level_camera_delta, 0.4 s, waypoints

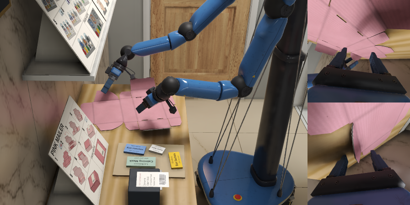R -239 1017 1720, -52 70 -49, 12 -50 -86, 70. L -29 973 1510, -46 75 48, -70 3 -72, 70. Base. Camera 1061, 0 53 85, 100 -1 0

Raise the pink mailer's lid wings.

R502499489500500500500 L612528531502564508500 B500500500
